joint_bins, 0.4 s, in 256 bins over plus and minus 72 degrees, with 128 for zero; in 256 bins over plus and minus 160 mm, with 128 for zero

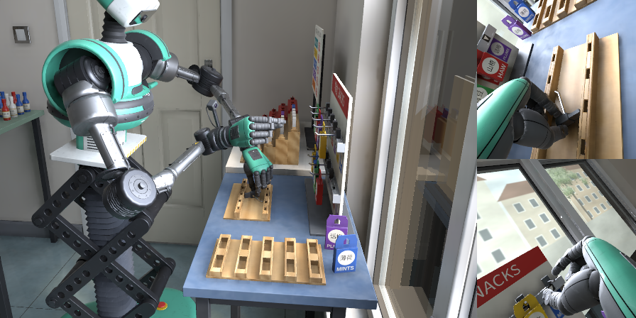R joints 35 29 -67 117 -70 -89 148, 507 -71 281, 97 23 4, 19 -86 47, 13, tips 16 27 125, 16 66 126, 6 44 74, -10 40 66, -21 39 60. L joints 67 51 -90 113 49 -43 17, 438 72 19, 5 6 -100, -58 82 2, 1, tips 15 -36 125, 16 -59 126, 6 -43 74, -10 -40 66, -21 -39 60. Torso joints 255. Base. Camera 528 -1213 583, -11 94 -33, 99 11 0

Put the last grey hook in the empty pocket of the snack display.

132 153 113 132 100 142 139 10 128 131 127 128 125 127 128 128 128 128 128 127 128 129 128 130 131 129 131 131 129 127 0 128 122 126 129 133 126 129 128 124 128 128 124 129 127 124 128 128 128 128
